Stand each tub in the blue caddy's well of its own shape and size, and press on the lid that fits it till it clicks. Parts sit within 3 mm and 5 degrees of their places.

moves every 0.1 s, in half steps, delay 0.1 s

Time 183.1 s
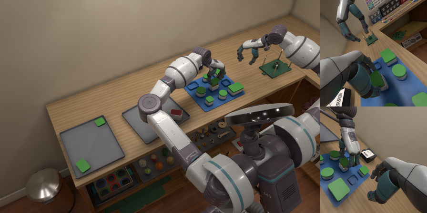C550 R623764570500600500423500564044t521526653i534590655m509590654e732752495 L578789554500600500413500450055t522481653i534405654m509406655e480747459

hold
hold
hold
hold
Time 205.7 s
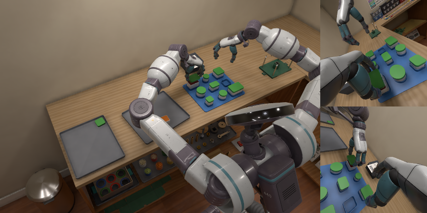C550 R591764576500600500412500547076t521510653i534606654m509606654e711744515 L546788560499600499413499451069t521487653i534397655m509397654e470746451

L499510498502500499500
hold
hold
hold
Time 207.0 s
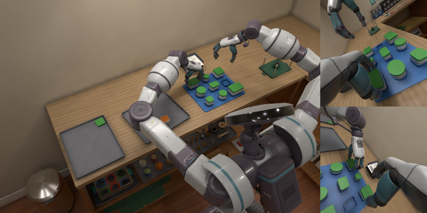C550 R591764576500600500412500547076t521510653i534606654m509606654e711744515 L546797560500600500414500450070t521487653i534397655m509396654e469751451

hold
Lt501492500i500504500
Lt501483499i499509500m500507500
L500506500t502472496i499514499m500512499
L500510500t502469495i499516498m500514498
L500514500t502469495i499517498
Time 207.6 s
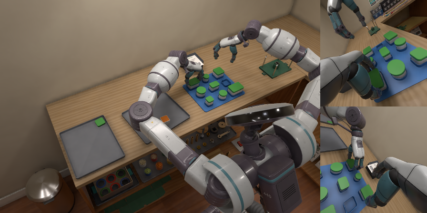C550 R591764576500600500412500547076t521510653i534606654m509606654e711744515 L546797560500600501414500450067t522485653i533398655m509397654e469751451

L500518500m499514498
L500522500
L498524501
L498526501
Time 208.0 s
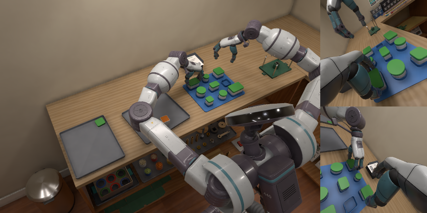C550 R591764576500600500412500547076t521510653i534606654m509606654e711744515 L546798560500600501414500450067t522485653i533398654m509398654e469752451

hold
hold
L498518501t501477497i499512499m500511498
L498512501t500492500i500504500m500504500
L500508500t500501500i500499500m500500501
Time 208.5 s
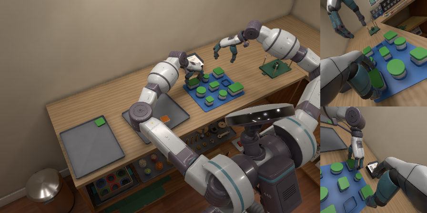C550 R591764576500600500412500547076t521510653i534606654m509606654e711744515 L546798560500600501414500450068t521486653i533398654m509398654e469752451

L500504500m500499500
Li500499500m500499500
Lt501500500i500499500
Lt500502500i500497500m500497500
L500500500t500505500i500495500m500495500
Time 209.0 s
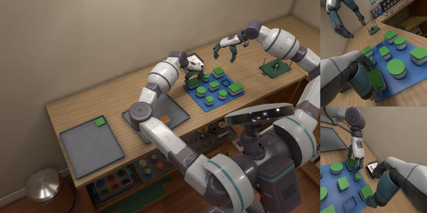C550 R591764576500600500412500547076t521510653i534606654m509606654e711744515 L546798560500600500414500450072t522488653i533396654m509396655e469752451

Li500496500
R496500498t500503500i500497500m500498500 L500494500t500502500i500499500m500499500
R488502489500502500500t500506500i500494500m500494500 L500480500
R477502479500506500500t500509500i500491500m500491500 L493460497500496500500e496470493
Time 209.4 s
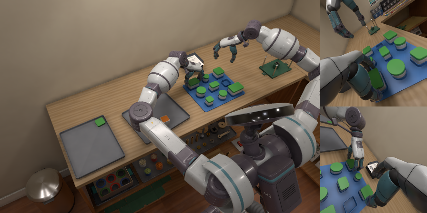C550 R590764576500600500412500547073t522511653i534604654m509605654e710744516 L546797560500600500414500450080t521492653i533392654m509392655e469751451

R466502465500508500500t500505500i500495500m500495500 L479438490500486500500
R455502455500508500500t500504500i500495500m500495500 L456428479500478500500
R444504446500510500500t500503500m500496500 L430444464500474500500e448460441
R436504441500510500500t500503500i500497500e471484518 L410466455500470500500e436470425
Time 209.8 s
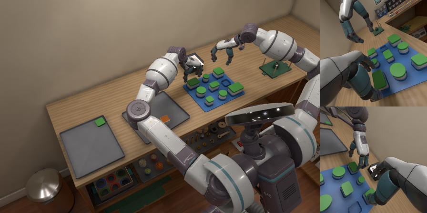C550 R583765568500600500415500552058t522518653i534597654m509597654e707743518 L539785557499600500420500440079t521492653i533392654m509392655e462742443

R435504439500512500500t500504500i500498500 L402484451500468500500e434478414
R437504438500512500500t500499500i499500500 L400490450499468498500e439484415
R437508438500512500500t500501500i500499500 L400496450499470498500e444484412
R438508440500512500500i500500501 L402500451500470500500
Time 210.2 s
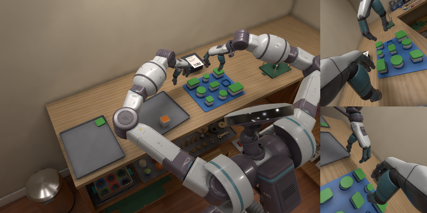C550 R569766555500600500420500560054t522520653i533595654m509595654e699739522 L518782546500600500436500423079t521492653i533392654m509392655e449738424

R436506441500510500500i501500500 L402498451500470500500
R437510438500510500500 L401504449498470501500e459496417
R435508439500512500500 L401500452498468501500e466490420
R437506438500512500500 L401498452500468500500e469492418
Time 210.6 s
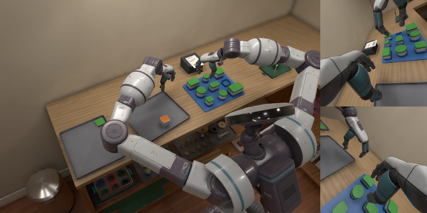C550 R557768543500600500424500565053t522521653i534594655m509595654e691736526 L500782537500600500453500412079t521492653i533393654m509392655e442737411

R438506440500512500500 L401500452500470500500e473494420
R437508438500512500500i499500500 L401500449498470501500e477496422
R437510438500512500500 L401500449498470501500e479500423
R436510441500512500500 L401500452500468500500e483502428
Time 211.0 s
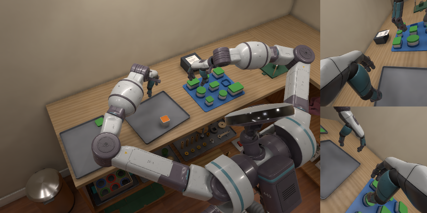C550 R542769528500600500432500573053t522521653i534595654m509595654e671730533 L476782525500600500477500403079t521492653i533393654m509392655e435736389

R436510441500510500500 L401500452500468500500e485504429
R437510438500510500500e408474511 L402500451498470501500e491500434
R440516439499512498500e406476508 L401504449498470501500e491504437
R438512440500512500500e402474503 L402496451499468503500e493502440
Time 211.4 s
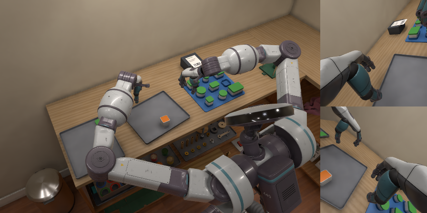C550 R528772515500600500438500579053t522521653i533595654m509595654e651724535 L455782515501600500501500400079t521492653i533393654m509392655e432737375

R438518440500512500500e400482500 L401502449499468503500e492506443
R436518441500512500500e398484496 L402500451500470500500e496502446
R436518441500512500500e398484492 L400502450500470500500
R439520442500512500500 L400502450499468503500
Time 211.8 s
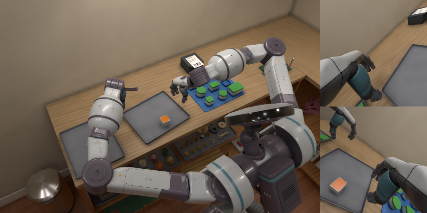C550 R515775502500600499446501584053t522521653i533595654m509595654e630721534 L433782504501600500524500403079t521492653i533393654m509392655e432738363

R441526440502512499500 L402510451498468501500
R443530444500510500500e403498481 L406522453498470501500
R448534452500510500500e414502481 L414542458499470503500
R459538462500508500500e430506483 L431558466499472503500
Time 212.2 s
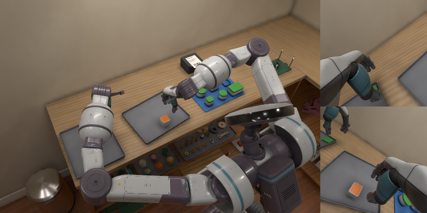C550 R502781490501600500453501588053t522521653i533595654m509595654e609720530 L412785494501600500546499411079t521492653i533393654m509392655e431741355

R474540474e454514491 L457564477498482501500
R487536487 L479560490501490502500
R498528497 L493546497501496502500
R500518500 L500528500
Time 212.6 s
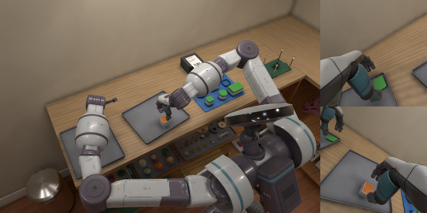C550 R497789485501600500456501590053t522521653i533595654m509595654e602724529 L404798489501600500556499417079t521492653i533393654m509392655e431745352

L500510500
hold
hold
hold
